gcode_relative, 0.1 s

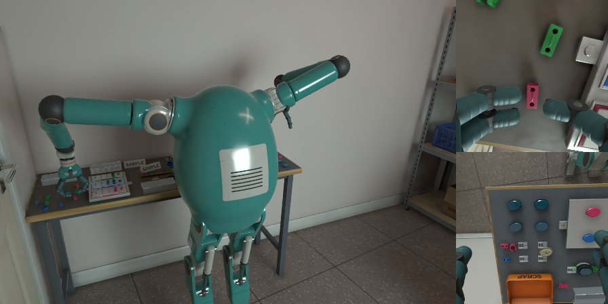R 251 -422 220, 0 -1 -100, 0 100 -1, 126, tips 0 -75 146, 12 74 147, -12 74 147. L 292 569 17, 1 0 -100, 13 -99 1, 20, tips 0 19 129, 12 -18 131, -12 -19 130. Base. Camera -1087 456 722, 85 -38 -38, -40 -92 1

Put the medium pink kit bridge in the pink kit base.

T2 G91 G1 X0.0 Y-0.1 Z-1.8 A0.0 B0.0 C0.2 S20.5
